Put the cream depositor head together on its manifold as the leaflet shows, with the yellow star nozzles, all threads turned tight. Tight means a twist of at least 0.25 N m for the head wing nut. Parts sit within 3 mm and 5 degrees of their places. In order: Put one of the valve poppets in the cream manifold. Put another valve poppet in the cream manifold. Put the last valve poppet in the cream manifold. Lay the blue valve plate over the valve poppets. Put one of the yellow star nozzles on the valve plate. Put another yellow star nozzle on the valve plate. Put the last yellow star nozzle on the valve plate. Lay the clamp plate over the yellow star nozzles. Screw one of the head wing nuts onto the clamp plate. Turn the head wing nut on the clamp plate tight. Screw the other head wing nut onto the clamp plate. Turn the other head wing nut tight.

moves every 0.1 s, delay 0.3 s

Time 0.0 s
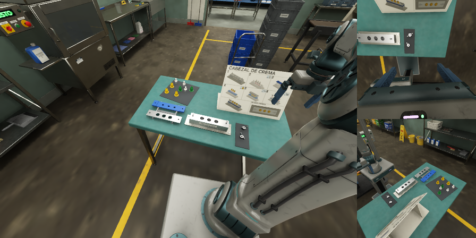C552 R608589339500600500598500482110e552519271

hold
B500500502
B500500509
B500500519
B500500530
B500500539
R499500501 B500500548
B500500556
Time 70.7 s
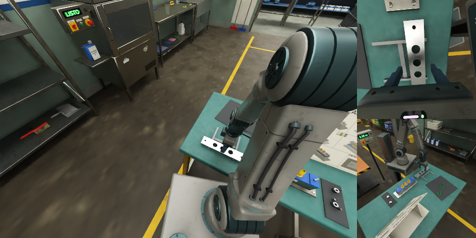C552 R561658330500600500451500413075e545523290

R500518500
R500514500
hold
hold
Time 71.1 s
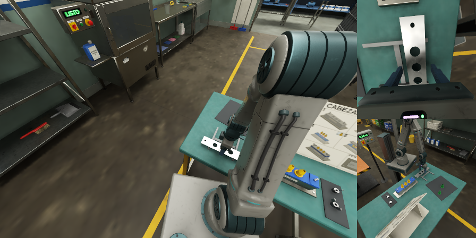C552 R561667330500600500450500413075e547527299

R500500500
R500500500500500500465
hold
hold
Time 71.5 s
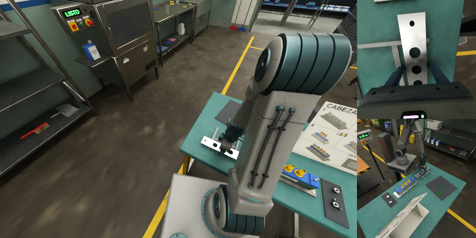C552 R561669330500600500451500413075e548528301

hold
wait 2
R500489500e500493487
R500476500
R501460500
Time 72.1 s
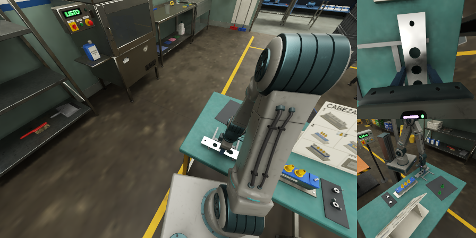C552 R561669330500600500451500413054e548528301

R501450499
R507446495
R517451488
R531468479
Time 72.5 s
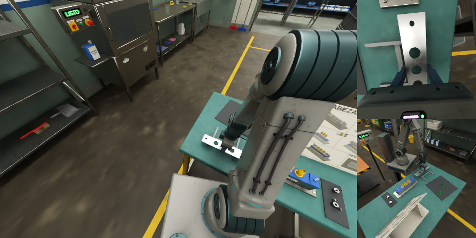C552 R562658330500600500451500413054e545522286

R542486472
R548497468
R549499467
R549500466
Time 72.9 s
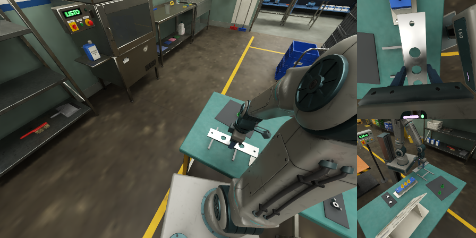C552 R570642324500600500451500413054e546518269

R549500466
R549500467
R549499467
R547499468
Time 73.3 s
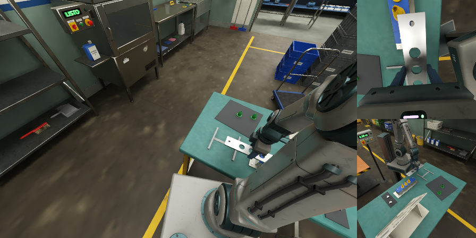C552 R589643310499600500451500413054e549518268

R544499471
R535500477
R525499483
R512498491
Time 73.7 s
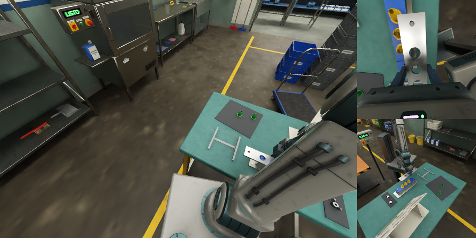C552 R608643297499600500451500413054e555520273

R504498497
hold
hold
R510498506
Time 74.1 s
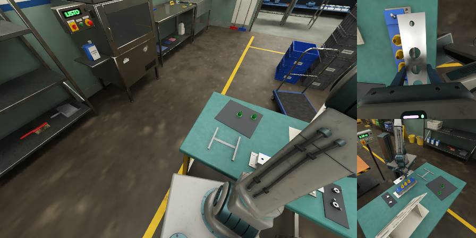C552 R617643291499600500450500413054e559521275

R520498512
R528498516
R527499516
R519501511
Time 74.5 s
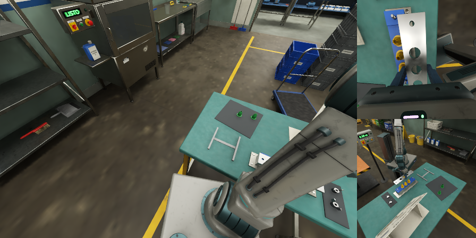C552 R620643293499600500451500413054e562522278

R510504506500501499500
R503506502
R501506501
R500507500
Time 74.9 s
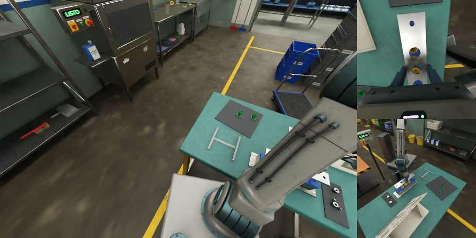C552 R629644298499600500450499413054e567525284

R500508500
R500507499
R500507499
R499508499
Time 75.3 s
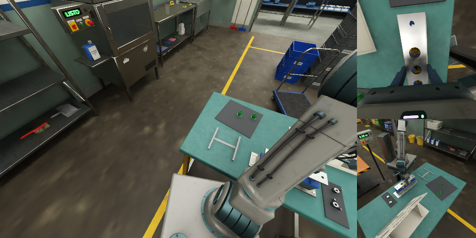C552 R629648298500600500450500413054e569526286

R499510500
R500510500
R500509500
R500505500
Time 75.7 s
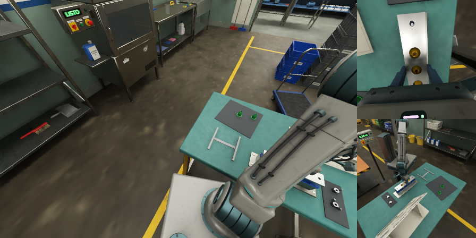C552 R629652298500600500450500414054e572528288

hold
hold
R500500500500500500516
hold
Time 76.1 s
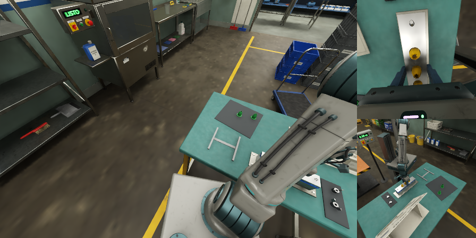C552 R629656298500600500450500413054e574529290

hold
hold
hold
hold
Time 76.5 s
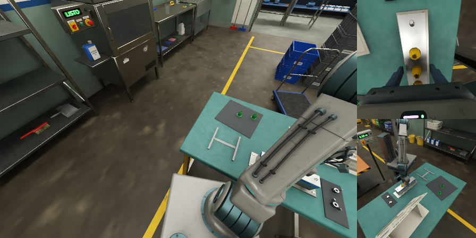C552 R629656298500600500450500413070e574529290

R499489500
R500476499501500500500
R504464496501499500500
R511462490500497500497
R523474481500493500500
R533490471500489500497
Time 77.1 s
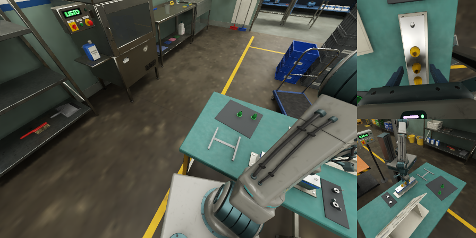C552 R630648298500600501450501413070e570526286

R540502465500487501500
R541505465499487500500
R540507466500487500500
R539509466500487500496
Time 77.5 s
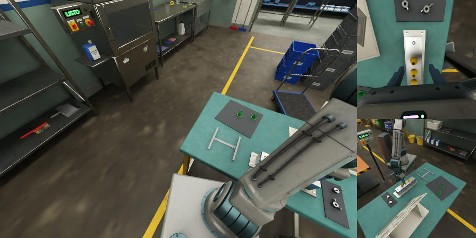C552 R642641287500600501462501407066e574527282

R538514466500487500500
R537519468500487499500
R533522472500487499500
R528524476500489499500
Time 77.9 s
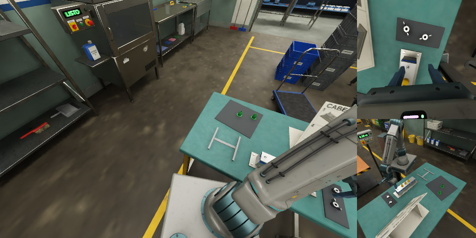C552 R657645273499600501480500402062e588533280

R518522484500493499500
R509519492500497499497
R503511498500499500497
hold
